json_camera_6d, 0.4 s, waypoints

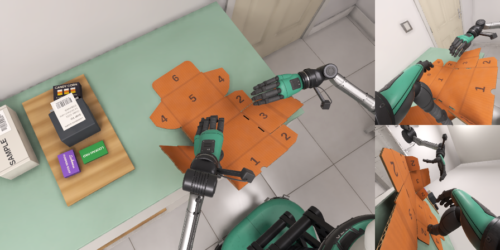R 250 -86 974, -76 25 60, -57 22 -80, 65, tips 15 7 124, 21 87 125, 4 87 126, -13 87 122, -27 89 109. L 94 64 827, 25 21 94, -3 98 -21, 96, tips 15 32 111, 21 -124 111, 4 -125 113, -13 -126 109, -29 -121 88. Base. Camera 962, 2 -35 -94
{"right": {"position": [0.250, -0.086, 0.974], "rotation": [0.327, 0.945, 0.024, -0.565, 0.216, -0.796], "gripper": 0.065, "thumb": [0.015, 0.007, 0.124], "index": [0.021, 0.087, 0.125], "middle": [0.004, 0.087, 0.126], "ring": [-0.013, 0.087, 0.122], "little": [-0.027, 0.089, 0.109]}, "left": {"position": [0.094, 0.064, 0.827], "rotation": [0.967, -0.028, -0.255, -0.026, 0.978, -0.207], "gripper": 0.096, "thumb": [0.015, 0.032, 0.111], "index": [0.021, -0.124, 0.111], "middle": [0.004, -0.125, 0.113], "ring": [-0.013, -0.126, 0.109], "little": [-0.029, -0.121, 0.088]}, "base": [0.000, 0.000, 0.000]}

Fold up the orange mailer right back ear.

{"right": {"position": [0.226, -0.134, 1.011], "rotation": [0.271, 0.963, -0.019, -0.469, 0.115, -0.876], "gripper": 0.065, "thumb": [0.015, 0.007, 0.124], "index": [0.021, 0.087, 0.126], "middle": [0.004, 0.087, 0.126], "ring": [-0.013, 0.087, 0.122], "little": [-0.028, 0.090, 0.109]}, "left": {"position": [0.110, 0.074, 0.849], "rotation": [0.959, -0.239, -0.154, 0.148, 0.881, -0.449], "gripper": 0.096, "thumb": [0.015, 0.032, 0.110], "index": [0.021, -0.125, 0.111], "middle": [0.004, -0.125, 0.113], "ring": [-0.013, -0.125, 0.110], "little": [-0.029, -0.121, 0.088]}, "base": [0.000, 0.000, 0.000]}
